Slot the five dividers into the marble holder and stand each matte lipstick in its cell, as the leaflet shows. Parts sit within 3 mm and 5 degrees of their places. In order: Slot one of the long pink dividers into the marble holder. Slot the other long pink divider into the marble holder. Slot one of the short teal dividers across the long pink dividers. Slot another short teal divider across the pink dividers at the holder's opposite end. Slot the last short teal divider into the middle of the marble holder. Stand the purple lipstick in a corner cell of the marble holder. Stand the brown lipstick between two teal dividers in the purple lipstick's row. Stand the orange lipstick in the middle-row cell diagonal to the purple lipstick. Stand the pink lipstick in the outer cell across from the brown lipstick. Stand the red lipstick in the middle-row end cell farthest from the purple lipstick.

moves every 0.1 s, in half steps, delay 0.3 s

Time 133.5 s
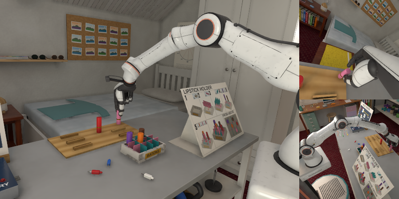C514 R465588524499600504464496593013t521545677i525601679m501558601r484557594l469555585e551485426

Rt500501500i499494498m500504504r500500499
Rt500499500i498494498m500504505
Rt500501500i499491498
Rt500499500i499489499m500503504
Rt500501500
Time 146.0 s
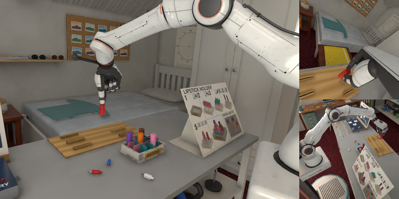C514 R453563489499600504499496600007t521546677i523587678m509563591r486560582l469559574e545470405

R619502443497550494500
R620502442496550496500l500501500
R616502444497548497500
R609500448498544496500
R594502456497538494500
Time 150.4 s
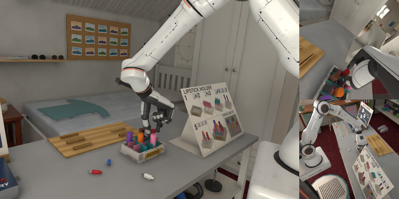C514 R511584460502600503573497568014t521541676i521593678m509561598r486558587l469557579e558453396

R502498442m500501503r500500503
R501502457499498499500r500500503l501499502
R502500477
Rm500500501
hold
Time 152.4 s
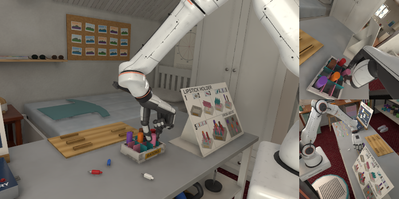C514 R511587448503600502573496568009t521544677i522587679m509562606r486557594l469556585e557452391

R501496501i501493498m500500495r500500496l501501496
R503494503t501510498i501492498m500500495r500500496l501501496
R502494504r500500496
R500498503m500500496r500501496l500501497
R500502503m500500496r499501496l500501497
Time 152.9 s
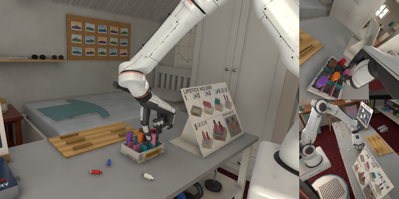C514 R511586448503600502573496569007t521545676i522585678m509561601r486557590l470556581e557452391

hold
R503500500m500500496r499501496l500501497
Rm500500496l500501497
hold
Rm500501497r500502498l500501498
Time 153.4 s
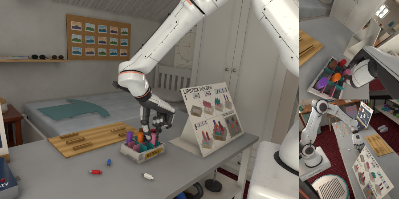C514 R511586449503600502573496569007t521545676i522585678m509562595r486558584l470558576e557453391

Rt501507498i501493498
Rt500502499i500498499m500500501r500500501l500500501
Rt500499500i500501500r500499501
Rt500499500i500501500
Rt500498500i500502500
Rt500498500i499502500
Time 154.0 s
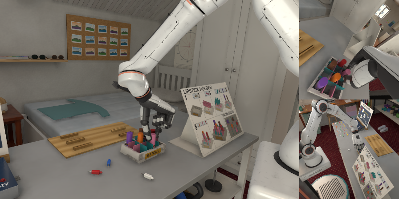C514 R511587449503600502573496569009t521544676i522586678m510563590r486559581l469559573e557453391

Rt500497500i499503500
Rt500499500i499503500m500500503r500499502l501499502
R503496500t500499500i499504500m500499507r500499503l501498505
R503484500i500503500m500499505r500499508l500499505
R501468499l501498506
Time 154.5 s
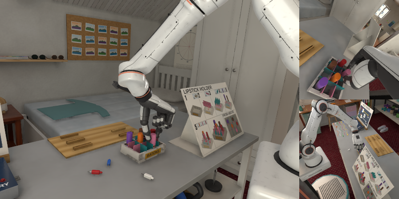C514 R511587449503600502573496569013t521542676i522588678m510562591r486559581l469559574e557453391

R501456499m499500503l501498505
R494454500t500497500i500502500r500500503l501498504
R467468500m499500503r500500503l500500503
R442490498m500500503r500500503l500500502
R442502498m500500503r500500503
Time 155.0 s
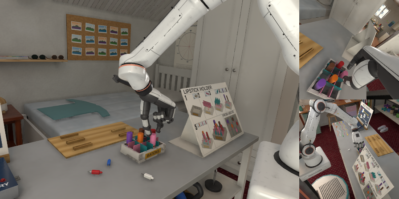C514 R510580449502600502573497569015t521541676i522593678m509561598r486557590l470556582e560450390

R459504498m500500503
R480500498m500500503
R496500499501498501500m500501503
hold
hold
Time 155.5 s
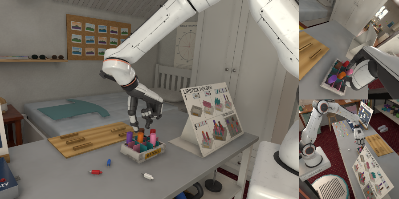C514 R498578448503600502573496568018t521538676i522595678m509561602r486557594l469555584e555454390

R501508501
R503520503
R503528503
R503530500t501502500i500497500
R501526499t501508500i500495500
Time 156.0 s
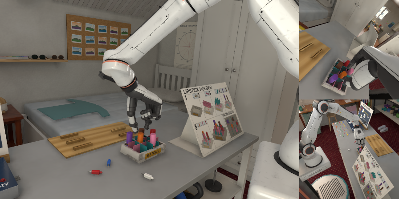C514 R498578448503600503572496569019t521538676i522595678m509561605r486557594l469555584e554455390

R501520499499500501500t500509500i500495500
R503512500t500504500i500494500
Rt500503500i500494500
Ri500496499r500500499
Rt501506499i501494498m500500497r500501497l501500498
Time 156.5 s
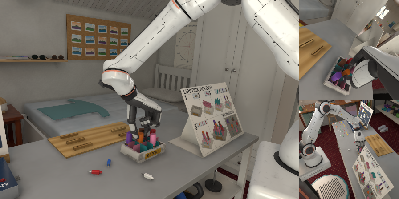C514 R498586448503600502572496569009t521545676i522591678m509562605r486557594l469555584e551458392

Rt501510497i501491497m500500495r500500496l501501496
Ri501492498r500500496
Rt501510497i501491498m500500495r500500496l501501496
R503496500m500500496r500500496l501501497
R503494500m500500496r500500496l501501497
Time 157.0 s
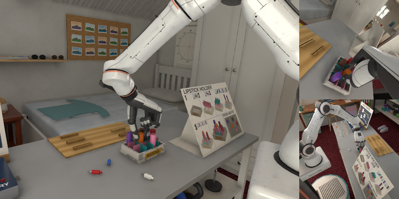C514 R498586449502600502572497569007t522546676i522587678m509562601r486557591l470556582e551458392

R504496501t500509498m500500496r500501496l500501497
Rm500500496r499501496l500501497
R503502503m500500496r499501496l500501497
R501502501m500500496r499501496l500501497
R503502500
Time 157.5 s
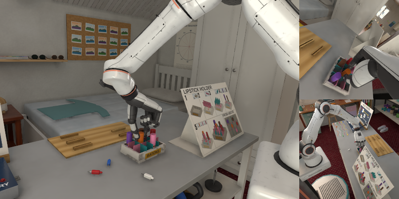C514 R498586449502600502572497569007t521547676i522587678m509562595r486558585l470558577e551458392

Rm500501497r500502498l500501498
hold
hold
Rm500501499r499502499
hold
hold
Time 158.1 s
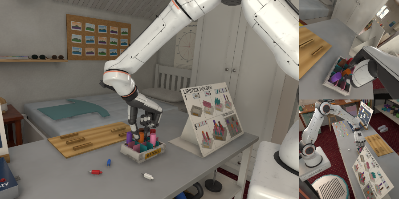C514 R498587449502600502572497569007t521547676i522587678m510564589r486560580l469560572e551458392

hold
Rt501505499i501495499
Rt499500500i500499500
Rt500499500i500501500
Rt500498500i500502500
Rt500498500
Rt500497500i499503500
Ri499503500m500500501r500499501l500500501
Rm500500503r500499502l500500504
Rm499498510r500497509l501497507
Rm499499506r500498506l502496508
R503492500t500498500i500500499m499499510r500498509l501497506
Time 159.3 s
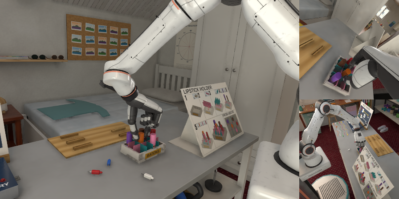C514 R498587449502600502572497569014t521542677i521591679m510564589r485560580l468560573e551458392

R503478500m500500508r500499507l500500502
R501462499t501495500i500503500r500498504l501500503
R501452499t501490500i500509500r500500503
R498440496t501486500i500514500m500500502l501500502
R491426492t500489500l500500502
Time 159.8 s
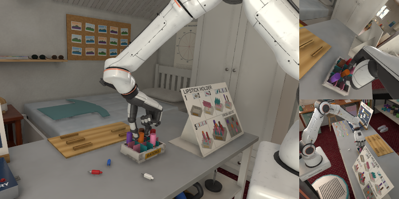C514 R499584449502600502572497569016t521540677i521593678m509562602r486557592l469556581e552457392

R473422476
R450428451
R436438439
R436448439
R451460453
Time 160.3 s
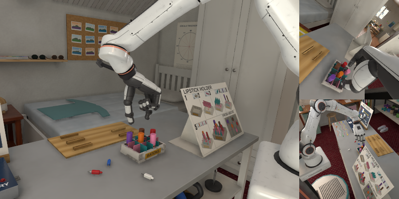C514 R494566445502600502572497569037t521526677i522607678m509562605r486557594l469556585e557451388

R467472468
R482484481
hold
R501498499
hold
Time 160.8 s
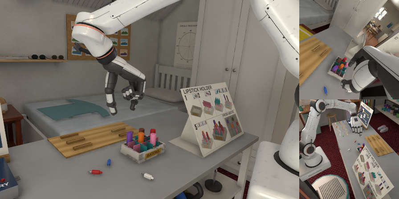C514 R481554432503600503572496569037t521526677i522607678m509562605r486557594l469556585e553454382

hold
hold
hold
hold
hold
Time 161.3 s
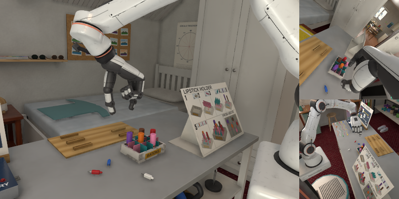C514 R480554431502600502572497569037t521526677i522607678m509562605r486557594l469556585e552454382

hold
hold
hold
